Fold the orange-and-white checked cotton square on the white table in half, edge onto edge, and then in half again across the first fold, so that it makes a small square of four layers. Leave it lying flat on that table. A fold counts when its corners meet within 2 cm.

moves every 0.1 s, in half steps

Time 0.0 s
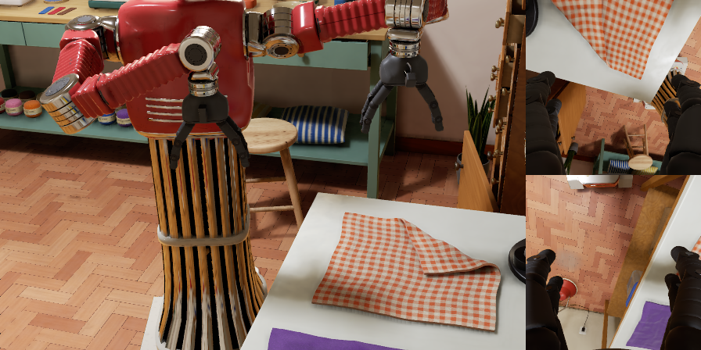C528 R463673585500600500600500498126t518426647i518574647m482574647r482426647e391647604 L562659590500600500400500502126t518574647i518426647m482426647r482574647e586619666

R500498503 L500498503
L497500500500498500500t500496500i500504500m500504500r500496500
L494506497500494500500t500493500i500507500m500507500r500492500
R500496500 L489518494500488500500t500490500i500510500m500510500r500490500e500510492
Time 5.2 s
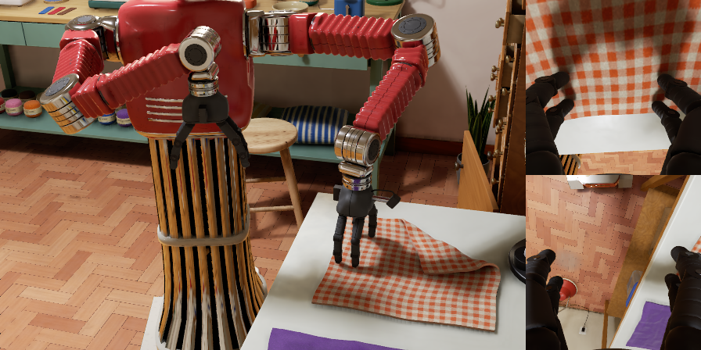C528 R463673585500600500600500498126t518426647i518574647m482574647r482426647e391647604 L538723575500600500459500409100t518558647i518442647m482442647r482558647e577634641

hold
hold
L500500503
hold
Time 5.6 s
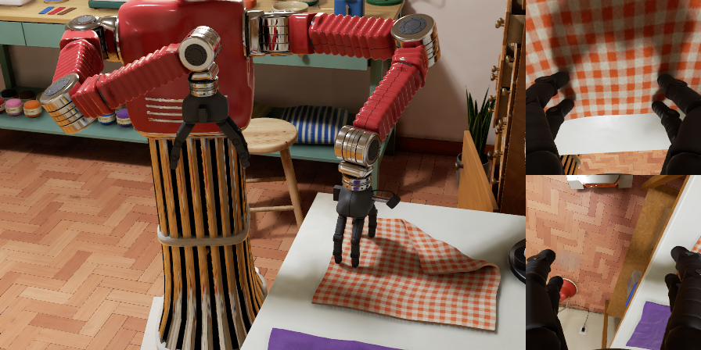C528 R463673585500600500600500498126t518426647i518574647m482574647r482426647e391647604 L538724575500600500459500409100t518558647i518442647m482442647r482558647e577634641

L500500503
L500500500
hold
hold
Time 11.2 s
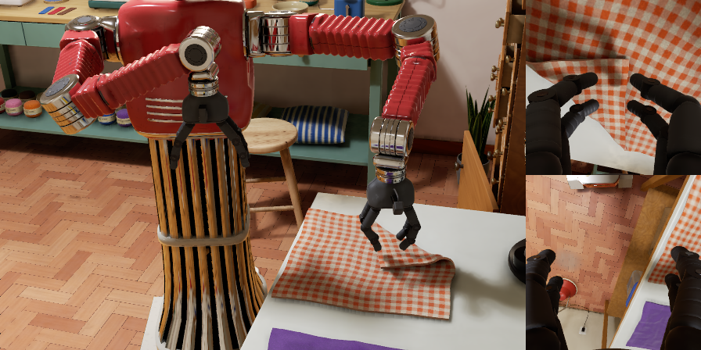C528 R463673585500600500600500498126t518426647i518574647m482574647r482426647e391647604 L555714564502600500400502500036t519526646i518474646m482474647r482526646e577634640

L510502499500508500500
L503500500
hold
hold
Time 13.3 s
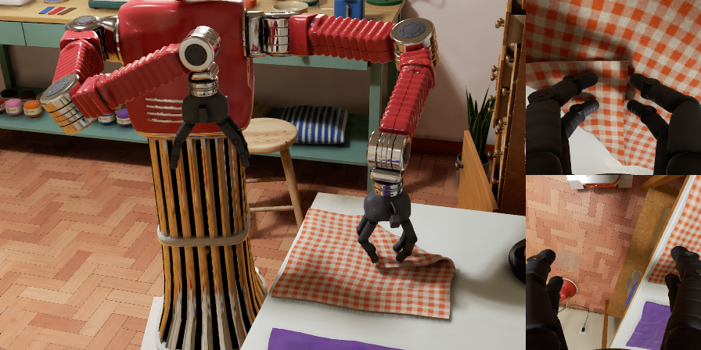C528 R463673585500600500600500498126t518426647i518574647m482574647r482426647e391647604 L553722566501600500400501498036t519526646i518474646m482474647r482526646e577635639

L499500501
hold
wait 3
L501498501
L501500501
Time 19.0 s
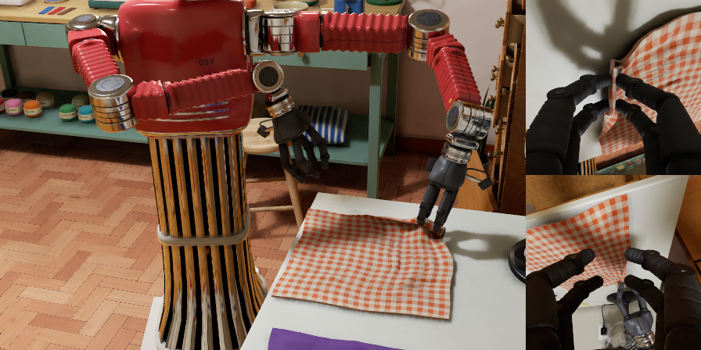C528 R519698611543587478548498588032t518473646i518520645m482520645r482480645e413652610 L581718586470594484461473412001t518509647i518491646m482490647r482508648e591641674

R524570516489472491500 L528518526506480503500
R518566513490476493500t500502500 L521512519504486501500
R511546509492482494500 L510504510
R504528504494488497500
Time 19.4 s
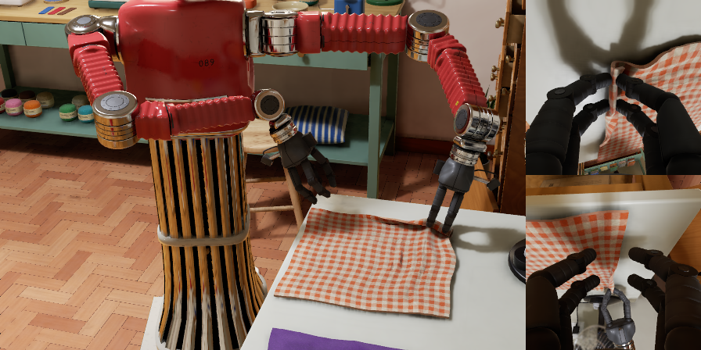C528 R523711614551584480532503595036t518474647i518525647m482525647r482475647e412661611 L586721590470594484471475407001t518509647i518491646m482490647r482508648e591642677

R501510501
R500502503
hold
hold
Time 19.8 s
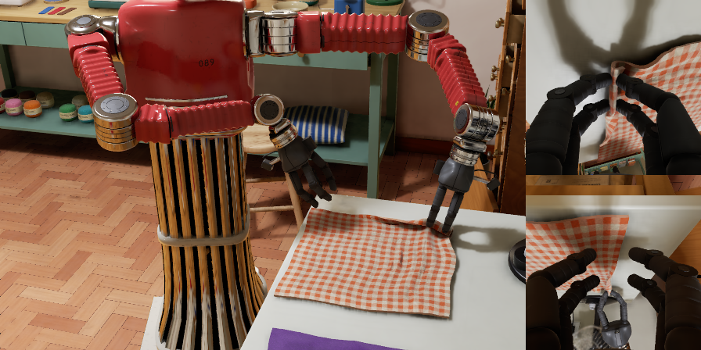C528 R523714614552583481529504596036t518474647i518525647m482525647r482475647e412662611 L586721590470594484471476407001t518509647i518491646m482490647r482508648e591642677

hold
hold
R500496500
R500494500
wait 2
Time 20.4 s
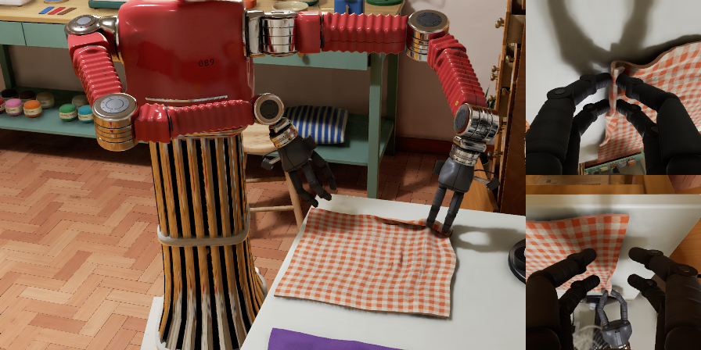C528 R523713614552583481529504596036t518474647i518525647m482525647r482475647e412662611 L586721590470594484471476408001t518509647i518491646m482490647r482508648e591642677

hold
Lt501489495i500515493m500516492r500482491
Lt501497497i500506497m500507496r500493495
Lt501505499i500496499m500497499r500504498
Lt501508500i500492500m500493500r500508499
Lt500508500i500490501m500492500r500508499
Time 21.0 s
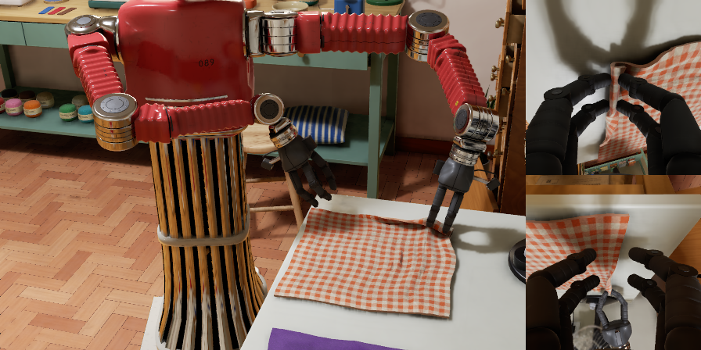C528 R523713614552583481529504596036t518474647i518525647m482525647r482475647e412662611 L586721590470594484471476407009t518513646i518489646m482488646r482512646e591642677

Lt500504500i500494501
Lt500501500m500498500r500503500
hold
L500496506t500498499i500504499m500504499r500496499
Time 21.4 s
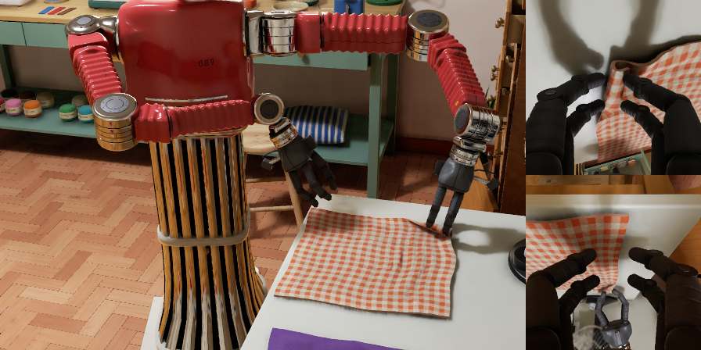C528 R523713614552583481529504596036t518474647i518525647m482525647r482475647e412662611 L586721590470594485471476407019t518517646i518483646m482482646r482517646e591642677

L503492514500500497500t500494498i500510497m500510497r500490497
L505486523504498490500t500495498i500508497m500508497r500492497
L507478530509496480500t500503500i500498500m500498500r500502500
L505476523513496473500t500511502i500487502m500487502r500513502
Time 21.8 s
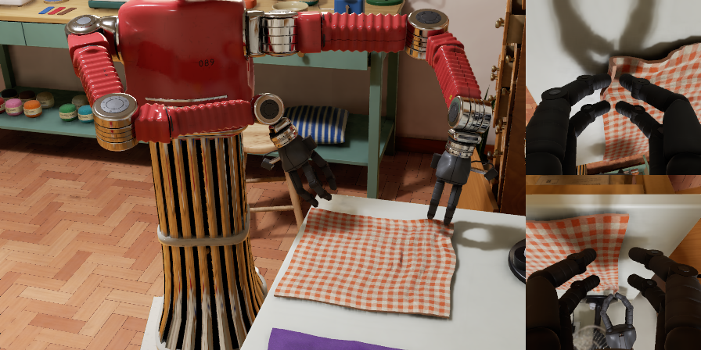C528 R523713614552583481529504596036t518474647i518525647m482525647r482475647e412662611 L587718595480597488471482406012t518516645i518488645m482488644r482512644e592642681

L501478510515496469500t500512502i500484503m500484503r500516503
L500482497513496473500t500508501
L500488494509496480500
L499492496504498487500i500498500m500498500r500502500
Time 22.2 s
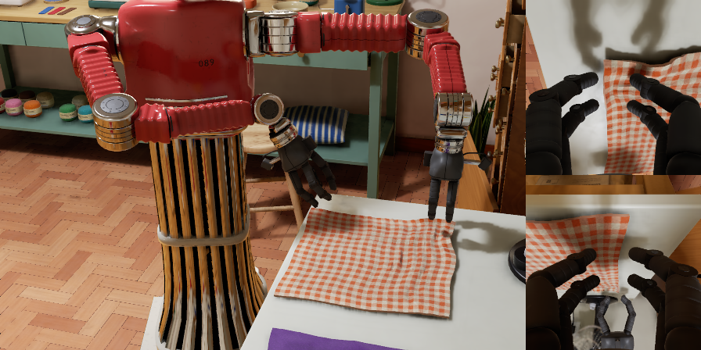C528 R523713614552583481529504596036t518474647i518525647m482525647r482475647e412662611 L588716595498600496471495404035t518526646i518474647m482474647r482526647e591641678

hold
L500498503501500499500
L500498503
hold
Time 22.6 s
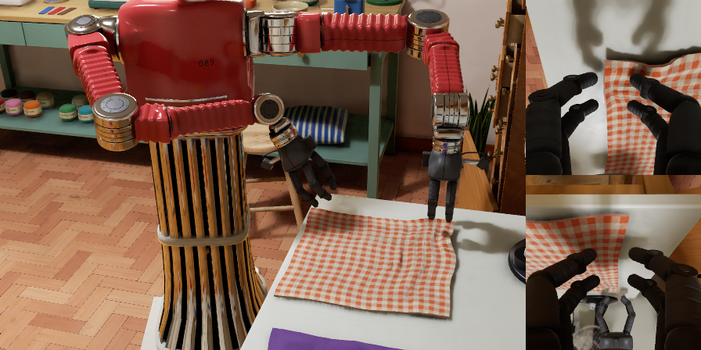C528 R523713614552583481529504596036t518474647i518525647m482525647r482475647e412662611 L588715595499600497471496404036t518526646i518474647m482474647r482526646e591641677

R501502501 L499502501
R503508500 L499510501
R506520500 L496520501
R507532499 L490532501
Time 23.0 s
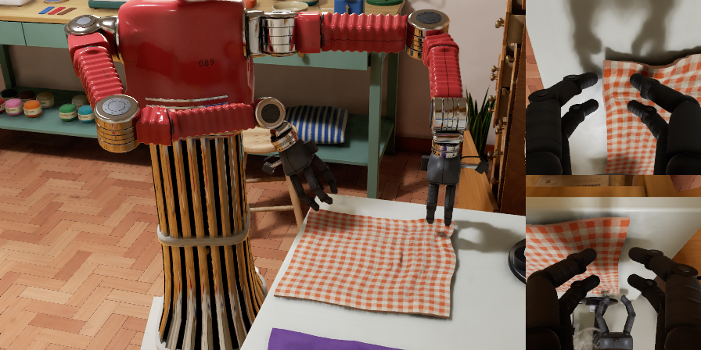C528 R524716614552583481529504596036t518474647i518525647m482525647r482475647e412663612 L587718595499600496471496404036t518526646i518474647m482474647r482526646e591641677

R509534497 L489534503501502501500
R506526497 L493526501
R503516500501502499500 L496514501
R501504501
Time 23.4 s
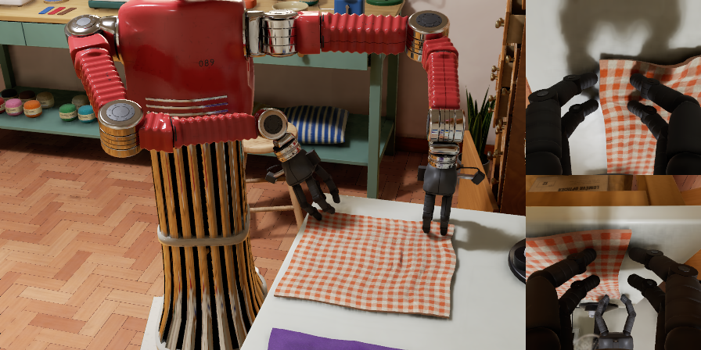C528 R525722613553583481530503595036t518474647i518525647m482525647r482475647e413667613 L586724595498600497471497404036t518526646i518474647m482474647r482526646e591642675

hold
hold
hold
R500498500 L501500501
R501500501 L500502500
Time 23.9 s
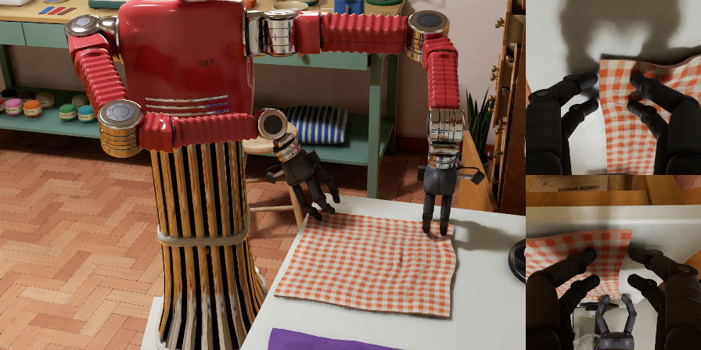C528 R525722613553583481530503595036t518474647i518525647m482525647r482475647e413667613 L586724595498600497471497405036t518526646i518474647m482474647r482526646e591642675

R503502500 L499504501
R503504500 L500504503
R503504500i500501500 L500504503
Lt500501501
hold
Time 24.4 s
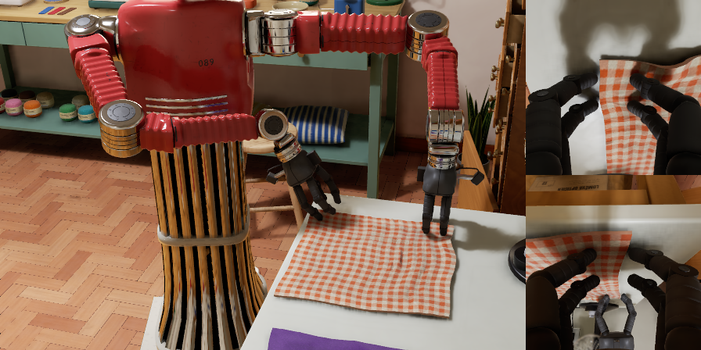C528 R526722613553583481530503595035t518474647i518525646m482525647r482475647e414667614 L585725595498600497471496404035t518526646i518474647m482474647r482526646e591642675

Lr500501501
hold
Ri500502501
Lt500502500
R501504499t500504500i500498501m500496500r500504500 L500506500t500496500i500504500m500504500r500497500
R501504496t500505500i500496500m500494500r500506500 L500506497t500495500i500505500m500505500r500495500
R499504493t500505500i500495500 L499504496i500505500m500505500
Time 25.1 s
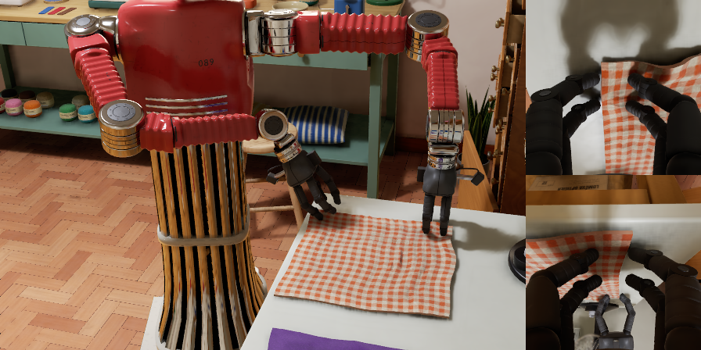C528 R526722613553583481530503595033t518476647i518525647m482523647r482477647e414667614 L585725594498600496471496405031t519523647i518477647m482476647r482524646e591642675

R497504491t500505500i500495500m500494500r500506500 L499506496t500495500i500505500m500505500r500495500
R499504493t500505500i500495500m500494500r500506500 L499506496t500495500i500505500m500505500r500496500
R499504493t500505500i500495500m500494500r500506500 L499504496t500495500i500505500m500505500r500496500
R499504493t500505500i500495500m500494500r500506500 L499506496t500495500i500506500m500505500r500496501
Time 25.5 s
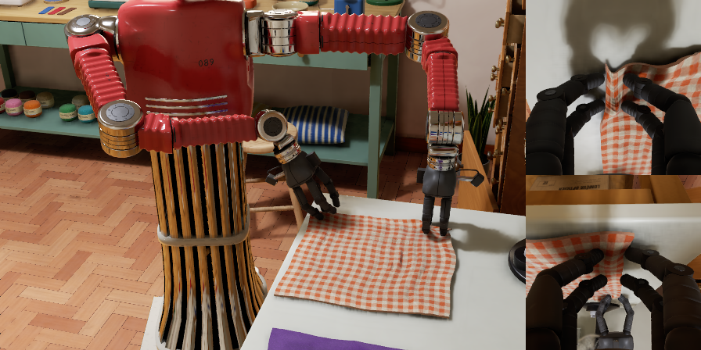C528 R526722611553583481530503595022t518483647i518521647m482515647r482485647e413667613 L585725593498600496470496405018t519517646i518483647m482483647r482517646e591642673

R497506491t500505500i500495500m500494500r500506500 L499506496t500495500i500506500m500505500r500496501
R497506491t500505500i500495500m500494500r500506500 Li500506500m500506500r500496501
R499506490t500505500i500494500m500494500r500506500 L499506499t500496500i500506499m500506499r500496500
R499506490t501505500m500494500r500506500 L499506496t500496500i500506499m500506499r500495500
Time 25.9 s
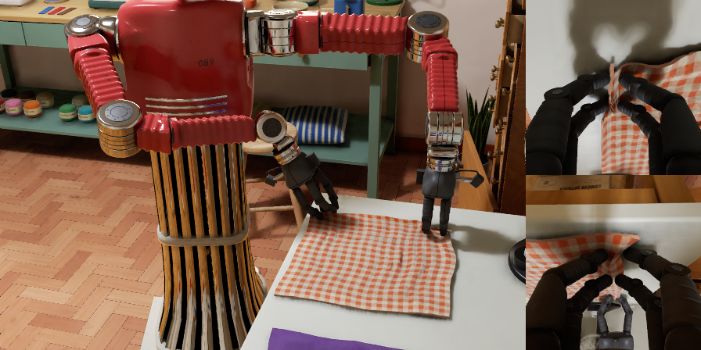C528 R525722610553583481530502595015t518488647i518519647m482508647r482492647e413667613 L584724591498600496470496405007t519512646i518489647m482488647r482513646e590642672

R497506491t501505500i500493500m500494500r500506500 L499506496t500496500i500506500m500506500r500495500
R497506491t501505500i500493499m500494499r500506499 L499506496t500496500r500496500
Rt500506500i500491499m500493499r500507499 Lt500496500i500506499m500507499r500496500
R500508494499500501500t500506500 L499506499t500496500i500507499m500504499r500495500
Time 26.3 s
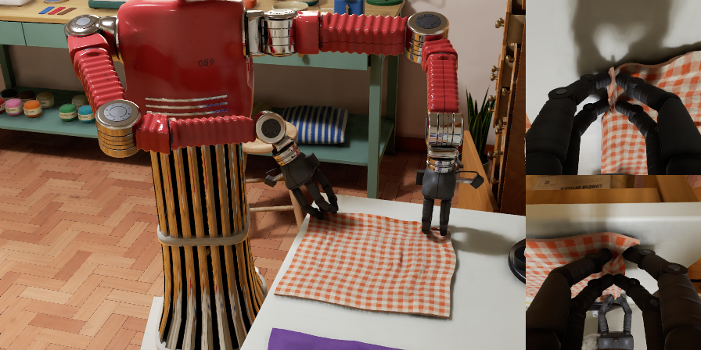C528 R525722609553583481530503595009t518493647i518518648m482506649r482494649e412667613 L584724591498600497471496404002t519509647i518491648m482489648r482510647e590641671

Rt500500499i500491498 Lt499500500i500503499r500495500
R500508497i500490498 L500506500t500498499i500506497m500507497r500497498
Lt500493497i500513494m500515494r500490495
Ri500492499 Lt500488495i500519491m500521490r500484492
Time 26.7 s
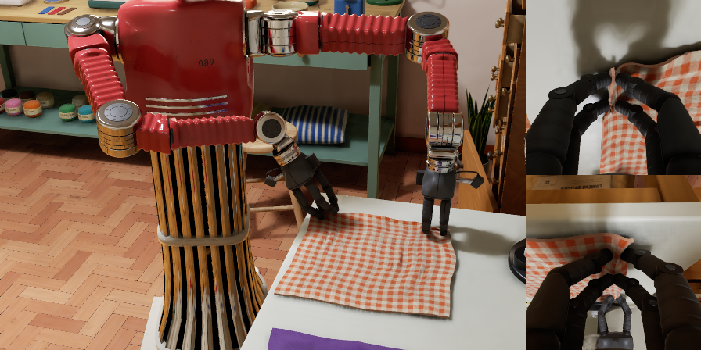C528 R525722609553583481530503595005t518493646i518513648m482506649r482494649e413667613 L584724590498600497471496404002t519509647i518491648m482490648r482509646e590641671

Rt501499501i500492499 Lt500487494i500521490m500522490r500482492
Ri500492499
Ri500491499
Ri500491498
R499506496t500501500i500494498m500493497r500507497 L501502501
R497502494t500506498i500487495m500486494r500514494 L501498501
R499494496t500510495i500481491m500480490r500520490 L500492500
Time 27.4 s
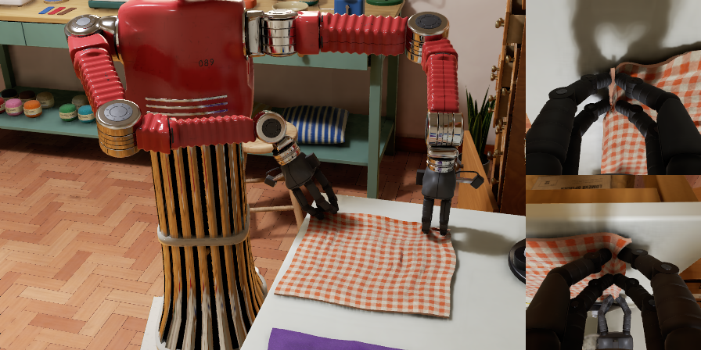C528 R525722609553583481530503595004t518491647i518511649m482506649r482494649e412667613 L584724591498600497470496405001t519508646i518492647m482491648r482509646e590641671

R500482497t500512494i500478489m500477488r500523488 L500480500
R500474500t500510495i500481490m500480489r500520489 L499472501
R500470503t500507497i500486494m500485493r500515493 L500468503
R500474503t500506498i500488495m500487494r500513494 L501474501
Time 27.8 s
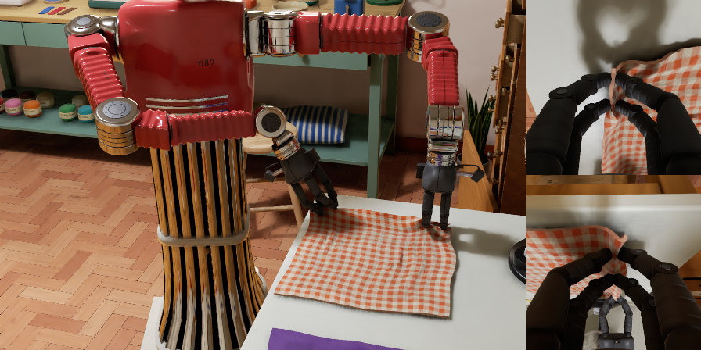C528 R525718608552583481530503595002t518492646i518510648m482505649r482495649e412664612 L584720591498600497470497405001t519508646i518492648m482491648r482509647e590641672

R501480501 L500482500
R500488500 L500490500
hold
hold
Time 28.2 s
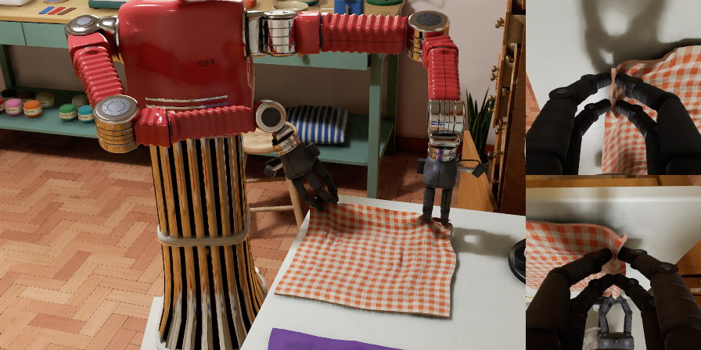C528 R525715608553583481530503595003t518492647i518510648m482505649r482495649e412663612 L584717590498600497471497404001t519508646i518492648m482491648r482509647e590641672

hold
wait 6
R499488501497500500500 L499488501497500500500
R494476500 L494476500
R489456500494500503500 L492456497494500500500
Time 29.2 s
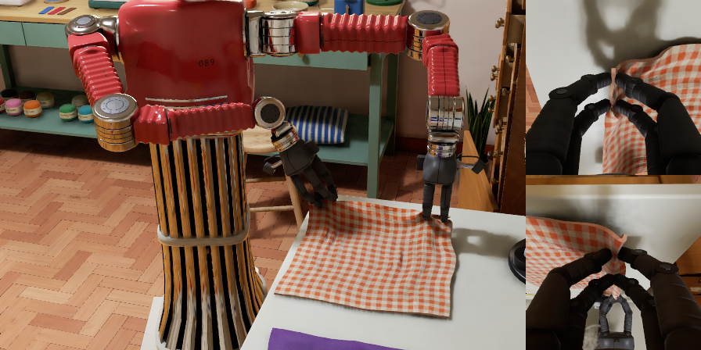C528 R524713608552583480530504595003t518492647i518510648m482505649r482495649e412662611 L584715590498600496471496405001t519508646i518492648m482491648r482509647e591641673

R484436498491500503500 L487438496491500503500
R480416500489500503500e492446486 L484416496487500504500
R479402501487500504500e492434486 L483402497487500504500
R477392500486500505500e494428489 L483392497487500504500
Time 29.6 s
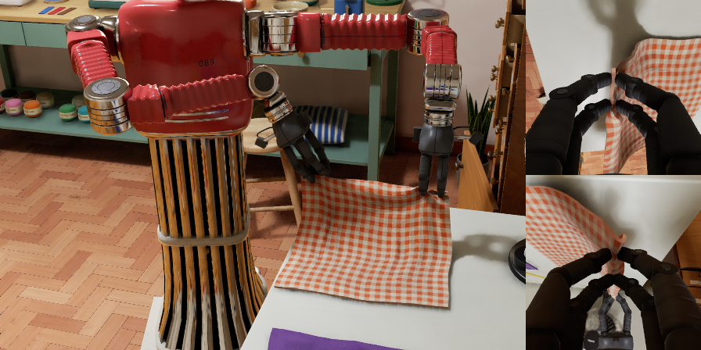C528 R520696608551582473530513595003t518492647i518510648m482505649r482495649e410651609 L581699589496599488471487405001t519508646i518492647m482491648r482510647e591640678

R479392501486500505500e496432493 L484392498487500504500
R482390504486500505500e497430497 L486388500484500504500
R484392507486500505500e501430501 L486390503484500504500
R487386507484500504500e501428504 L489386506484500504500
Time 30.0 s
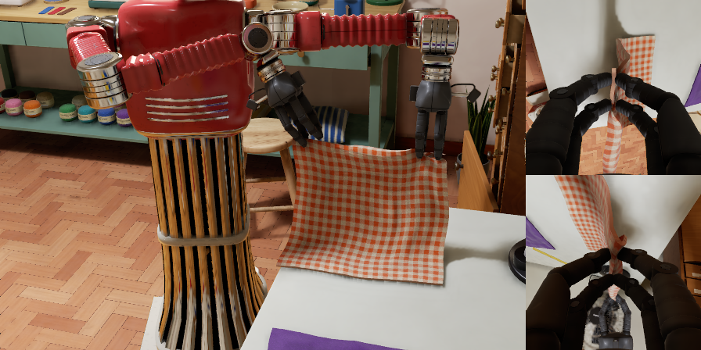C528 R516671608547580463529525592003t518491647i518510648m482505649r482495649e410636608 L577673588493597476471475408000t519508646i518492647m482491648r482510647e592638681

R490388507484500504500e506428509 L490388507486500505500
R493390513487500504500 L493388510487502504500
R496390516487500504500 L494390514487502504500
R494390517486500505500 L494390517487500504500
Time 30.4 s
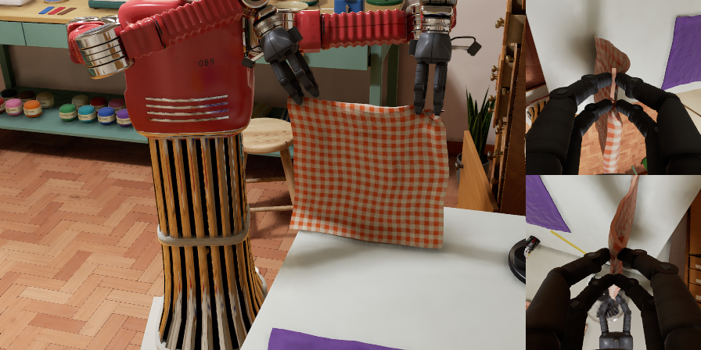C528 R514647610545577455528535589003t518491647i518510648m482505649r482495649e412621611 L576649590490593466472464411000t519508646i518492647m482492648r482510647e592636680

R493404515487500504500 L491404514487500504500
R489462497491500503500 L487462496491500503500
R482526473496500501500 L483528474
R481570452 L482570453499500501500
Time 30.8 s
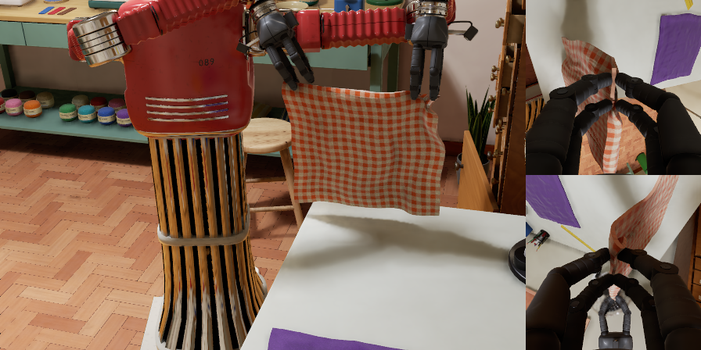C528 R511643607544576451527540587003t518491647i518510648m482505649r482495649e411615612 L572645587488592461473460413000t519508646i518492647m482492648r482510647e591635679

R482582442 L481582440
R481582435497500500500 L481580435
R477578428 L477578428497500500500
R473572420497500500500 L474572422
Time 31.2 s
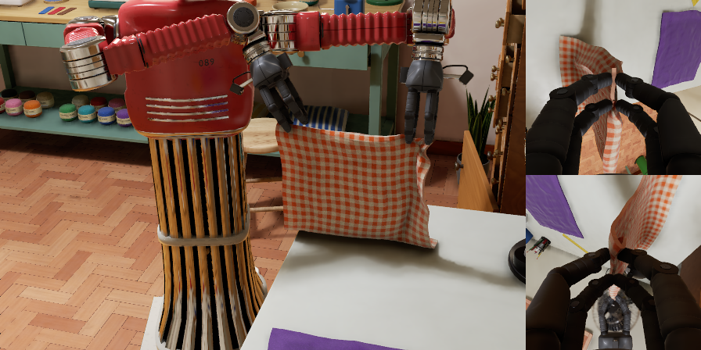C528 R508659595544575451527541587003t518491647i518510648m482505649r482495649e403626607 L569661575488591461473459413000t519508646i518492647m482492648r482510647e591635674

R473566418497500500500 L473568418496500501500
R473562418496500501500e480526491 L474564416e485488442
R473560418e468534493 L475560418496500501500e478486438
R473558415m500486493r500514493 L473554415
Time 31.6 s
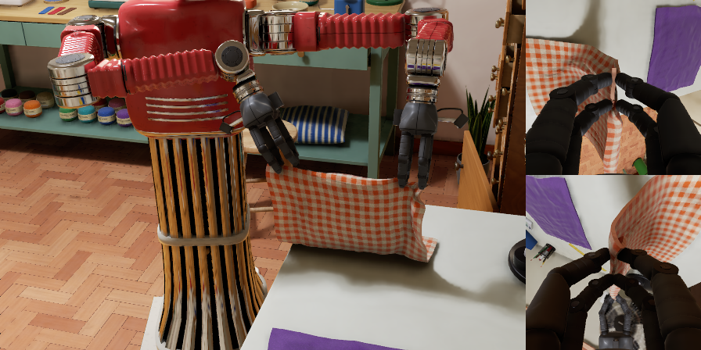C528 R501675574543575449527543586003t518491647i518510648m482505649r482495649e395634605 L562677554487590459473457414000t519508646i518492647m482492647r482510647e587633660

R473558415499500501500t500508496i500486493m500484492r500516492 L471556413497498500500
R471550413t500507497i500488495m500486494r500514494 L473552412497498500500
R471548416497500500500 L474548416496500501500
R475536426i500488495 L475536426
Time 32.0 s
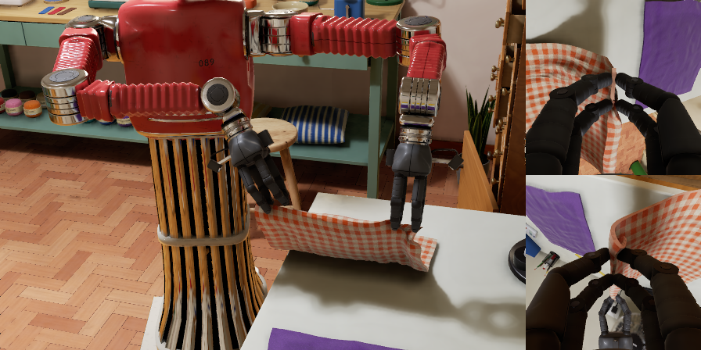C528 R495686556543574448526544586003t519491647i518510648m482506649r482494649e390643604 L556689536486590458473456414000t519508646i518492647m482492647r482510647e579634644

R479530439497500500500t500509496i500486494m500484492r500516492 L479528439
R486518460t500510496i500484493m500482491r500518491 L486516457497500500500
R492508477t500507497i500489495m500486494r500514494 L493508476
R497500491 L497502491
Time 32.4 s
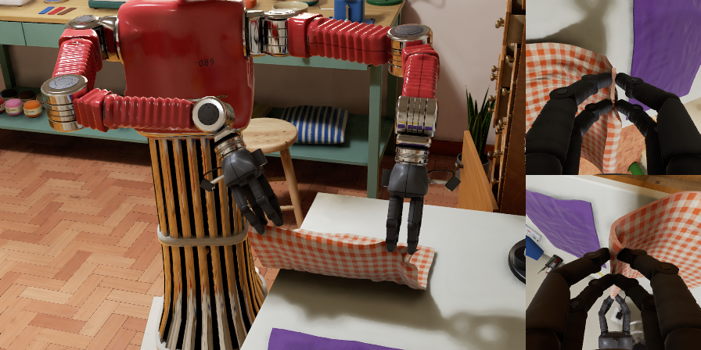C528 R493690548543574448526545585003t519491647i518510648m482505649r482495649e390646604 L554693527486589457473455415000t519508646i518492647m482492647r482510647e573636634

hold
hold
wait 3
L500494503
R499496504 L500492503
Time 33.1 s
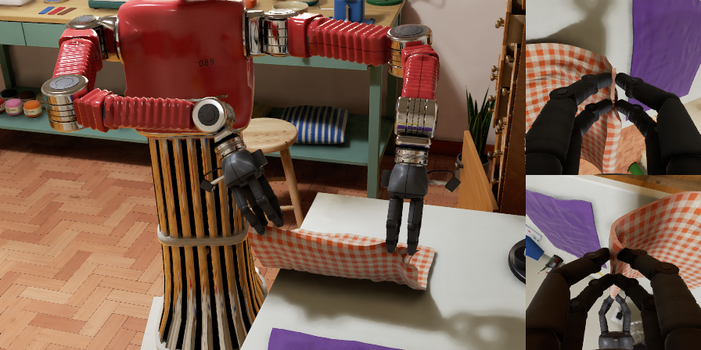C528 R493690547543574448526545585003t519491647i518510648m482506649r482494649e390646604 L554693527486589457473455415000t519508646i518492647m482492647r482510647e573636634

hold
hold
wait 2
R503498509 L504500510
R505500520 L508502520501500499500
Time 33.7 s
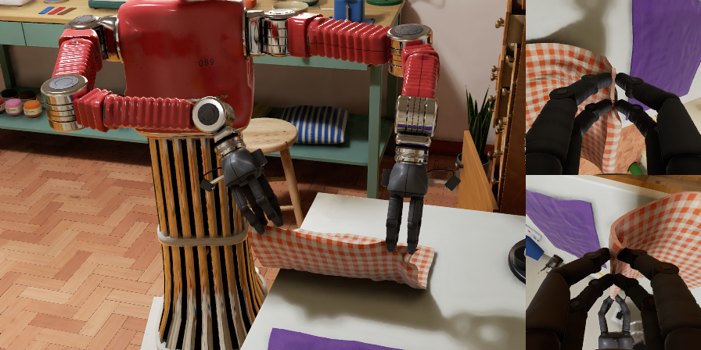C528 R493690548543574448526545585003t519491647i518510648m482506649r482494649e390646604 L554692527486589457473455415000t519508646i518492647m482492647r482510647e573636635

R512506538503502500500e506498500 L514506537503500497500e520494526
R518512553507502499500e508502500 L519510551504500499500
R525518568509502497500e510510502 L526518567507500499500
R527526577509502497500 L532526575509502497500
